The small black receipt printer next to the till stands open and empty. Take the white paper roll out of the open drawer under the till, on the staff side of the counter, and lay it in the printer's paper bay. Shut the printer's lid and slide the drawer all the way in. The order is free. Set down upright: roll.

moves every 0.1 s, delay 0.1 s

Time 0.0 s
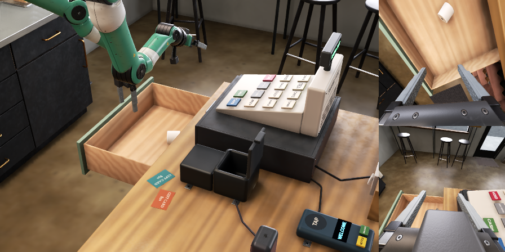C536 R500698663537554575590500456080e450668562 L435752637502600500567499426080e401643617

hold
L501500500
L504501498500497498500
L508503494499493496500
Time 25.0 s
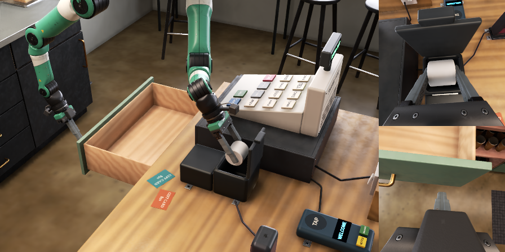C536 R381797641544587479457500410000e356682653 L537739539551583476456501410057e504694614

L505545498500500502500
L504543499500500502500
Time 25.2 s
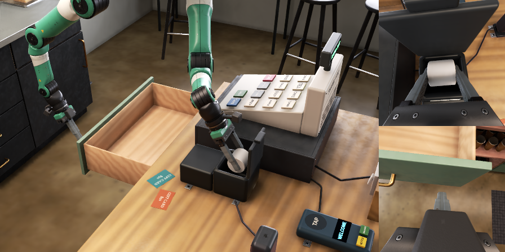C536 R381797641544587479457500410000e356682653 L538747539550583476456500410057e505694613

L504536498500501502500
L504530497
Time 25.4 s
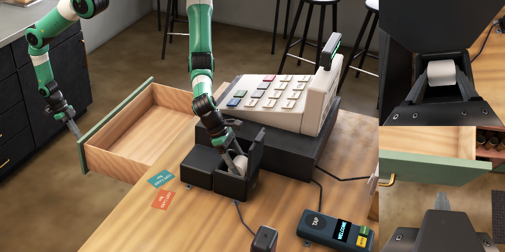C536 R381797641544587479457500410000e356682653 L539753539549584476456500410057e506693613

L505523497
L505518497500500501500
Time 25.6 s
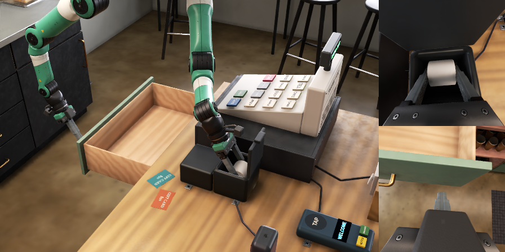C536 R381797641544587479457500410000e356682653 L540757538548584476456500410057e506692612

L505513498
L503509499
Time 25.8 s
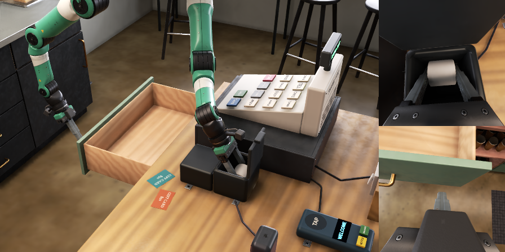C536 R381797641544587479457500410000e356682653 L540760538548585476456500410057e507690610

hold
hold
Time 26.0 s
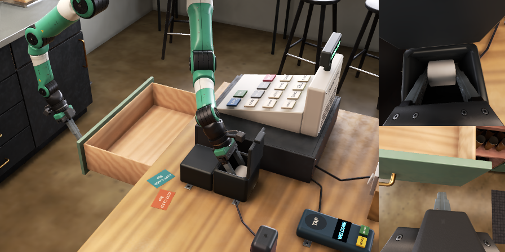C536 R381797641544587479457500410000e356682653 L540760538548585476456500410057e507690610

hold
hold
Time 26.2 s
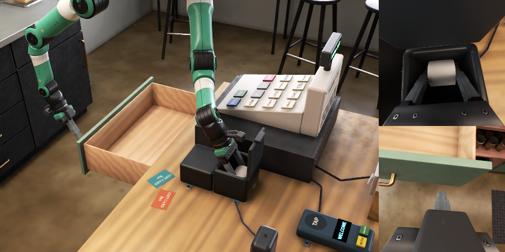C536 R381797641544587479457500410000e356682653 L540760538548585476456500410057e507690610

L503503499500500500510
L503503499500500500509
